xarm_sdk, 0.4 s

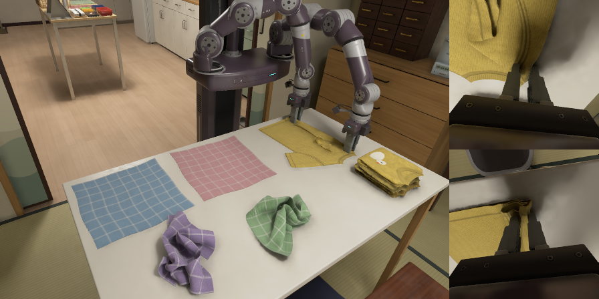R 277 127 796, 0 -1 -100, -6 100 -1, 18. L 551 147 796, 0 0 -100, -7 100 0, 18. Base. Camera 1096 -802 1420, -69 47 -56, 54 84 4
right.set_servo_cartesian([276.7, 126.7, 795.9, -179.5, 0.2, -176.7])
right.set_gripper_position(162)
left.set_servo_cartesian([551.0, 147.3, 796.0, -180.0, 0.1, -176.2])
left.set_gripper_position(164)
base.move(0.0, 0.0, 0.0)

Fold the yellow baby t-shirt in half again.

right.set_servo_cartesian([277.0, 120.8, 793.2, -179.6, -0.1, -176.2])
right.set_gripper_position(84)
left.set_servo_cartesian([550.8, 142.6, 793.5, -180.1, 0.2, -176.1])
left.set_gripper_position(85)
base.move(0.2, -0.2, 0.0)
